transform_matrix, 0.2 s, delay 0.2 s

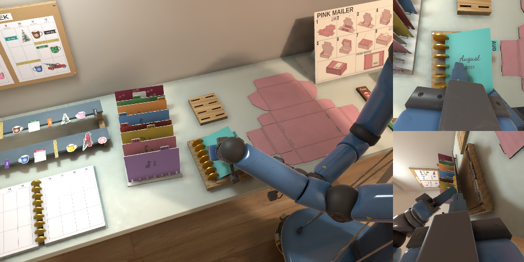R 479 -186 69, 75 -63 -20, -32 -7 -94, 1. L 570 -230 68, 3 -57 -82, -100 -5 0, 0. Base. Camera 759 470 1035, -10 -64 -77, -99 12 3
right matrix: -0.576 -0.319 0.752 0.479 -0.776 -0.075 -0.626 -0.186 0.256 -0.945 -0.204 0.069; gripper: 0.001
left matrix: 0.040 -0.999 0.026 0.570 -0.821 -0.048 -0.568 -0.230 0.569 0.001 -0.822 0.068; gripper: 0.000
base: 0.000 0.000 0.000

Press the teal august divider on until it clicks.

right matrix: -0.576 -0.318 0.753 0.479 -0.776 -0.076 -0.626 -0.186 0.256 -0.945 -0.204 0.069; gripper: 0.013
left matrix: 0.041 -0.999 0.026 0.569 -0.821 -0.048 -0.568 -0.231 0.569 0.002 -0.822 0.060
